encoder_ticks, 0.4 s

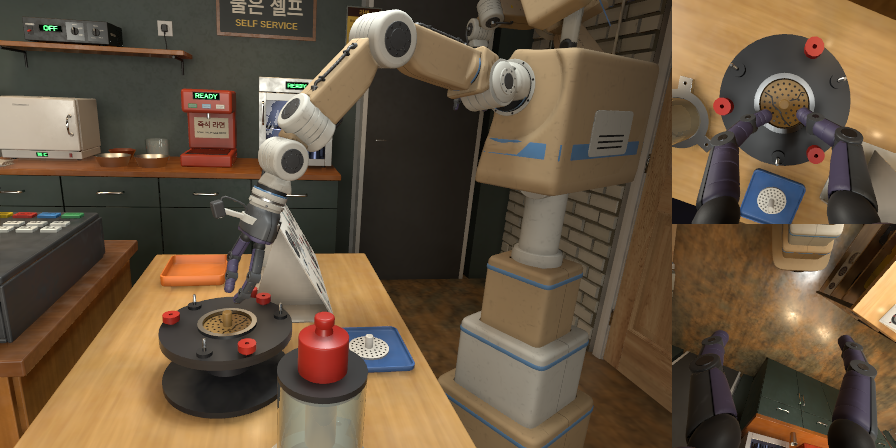R joints 142 5 -117 78 -84 54 64, 385 -139 474, 0 0 -100, 0 100 0, 126, tips 0 -74 146, 0 74 147. L joints -10 108 -76 71 -2 15 -92, 69 837 164, 3 37 -93, 100 -9 0, 28, tips 0 23 146, 0 -22 146. Torso joints 607. Base. Camera -576 1113 480, 77 -58 -27, -59 -81 4
3660,2101,719,2938,1093,2662,2774,126,0,-74,146,0,74,147,1931,3277,1180,2854,2027,2221,1000,28,0,23,146,0,-22,146,607,0,0,2048

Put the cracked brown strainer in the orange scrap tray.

3660,2102,719,2939,1093,2661,2773,126,0,-74,146,0,74,147,1905,3180,1245,2745,1989,2229,962,28,0,22,146,0,-22,147,607,0,0,2048
